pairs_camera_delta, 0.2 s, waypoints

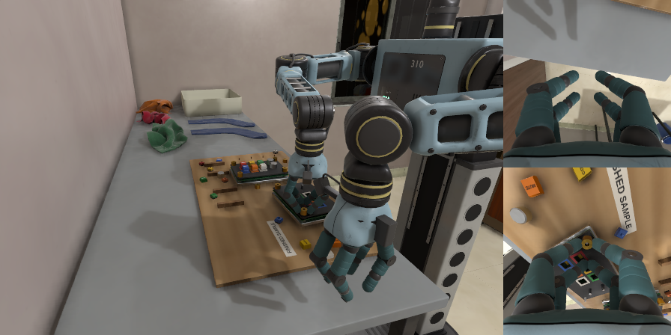R 124 85 688, 1 89 45, -98 -7 16, 10, tips 18 -13 130, 19 13 131, -19 7 131, -19 -5 131. L 139 159 419, 0 92 39, 91 -16 39, 22, tips 19 19 131, 19 -19 131, -19 -19 131, -19 19 131. Base. Camera 403, 0 -92 -39

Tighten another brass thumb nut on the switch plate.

R: position x=+11 y=+2 z=-5 rotation rx=+0.1 ry=+34.5 rz=+14.7 grip=-10 thumb thumb_x=+0 thumb_y=+6 thumb_z=-2 index index_x=+0 index_y=-12 index_z=-5 middle middle_x=+0 middle_y=-11 middle_z=-6 ring ring_x=+0 ring_y=+12 ring_z=-6 | L: position x=+0 y=+0 z=+0 rotation rx=-0.1 ry=+0.0 rz=+0.0 grip=-1 thumb thumb_x=+0 thumb_y=+1 thumb_z=+0 index index_x=+0 index_y=+0 index_z=+0 middle middle_x=+0 middle_y=+0 middle_z=+0 ring ring_x=+0 ring_y=+0 ring_z=+0 | base forward=+0 left=+0 turn_left=+0.0
